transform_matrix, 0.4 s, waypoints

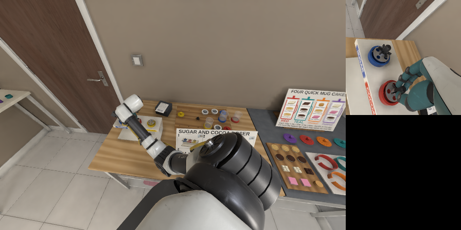R 560 -282 193, -3 -7 -100, 97 -26 -1, 6, tips 14 36 124, 24 56 125, 6 58 124, -10 43 56, -22 41 51. Base. Head -49 47. Camera 41 -62 758, 45 -51 -73, -75 -66 0
matrix: 0.254 0.967 -0.028 0.560 0.964 -0.256 -0.067 -0.282 -0.072 -0.010 -0.997 0.193; gripper: 0.006; thumb: 0.014 0.036 0.124; index: 0.024 0.056 0.125; middle: 0.006 0.058 0.124; ring: -0.010 0.043 0.056; little: -0.022 0.041 0.051
base: 0.000 0.000 0.000
head: -0.854 0.818

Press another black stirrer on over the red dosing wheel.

matrix: 0.255 0.967 -0.023 0.560 0.964 -0.256 -0.068 -0.282 -0.071 -0.004 -0.997 0.192; gripper: 0.000; thumb: 0.016 0.048 0.120; index: 0.023 0.052 0.123; middle: 0.006 0.052 0.122; little: -0.021 0.041 0.051
